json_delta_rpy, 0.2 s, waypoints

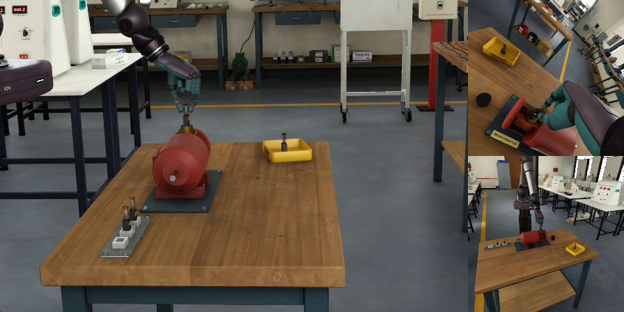R 503 186 186, 0 0 -100, 95 32 0, 0, tips 15 35 125, 16 57 126, 6 44 66, -10 41 59, -21 41 53. Base. Camera 1358 -1442 531, -40 88 -25, 91 40 -3

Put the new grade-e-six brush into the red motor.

{"arm": {"position": {"x": 0.5, "y": 0.3, "z": -14.8}, "thumb": {"thumb_x": 0.8, "thumb_y": 6.3, "thumb_z": -2.0}, "index": {"index_x": 0.2, "index_y": -5.4, "index_z": -1.2}, "middle": {"middle_x": 0.0, "middle_y": 0.0, "middle_z": 0.1}, "ring": {"ring_x": -0.1, "ring_y": 0.2, "ring_z": -0.4}, "little": {"little_x": 0.4, "little_y": 0.0, "little_z": 0.0}}, "base": {"forward": 0.0, "left": -0.2, "turn_left": 0.0}}
